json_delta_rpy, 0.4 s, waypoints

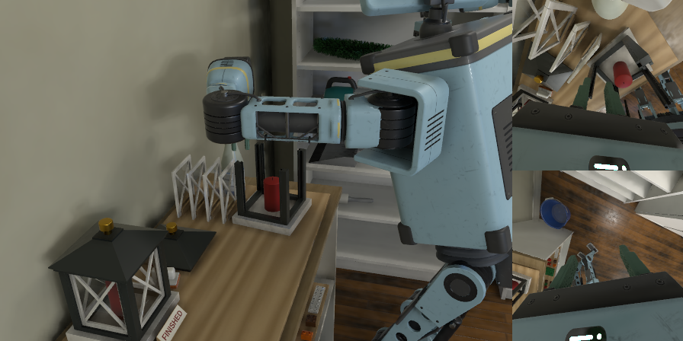R 301 -503 340, 1 0 -100, -50 -87 0, 77. L 496 223 223, -12 14 -98, -61 -79 -4, 26. Base. Camera -410 1116 783, 62 -65 -45, -74 -67 -5

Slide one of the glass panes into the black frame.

{"right": {"position": {"x": -0.2, "y": 0.3, "z": -0.9}, "rotation": {"roll": 0.0, "pitch": 0.1, "yaw": 0.0}}, "left": {"position": {"x": 35.7, "y": 18.5, "z": -23.5}, "rotation": {"roll": 0.9, "pitch": 5.5, "yaw": -27.8}}}
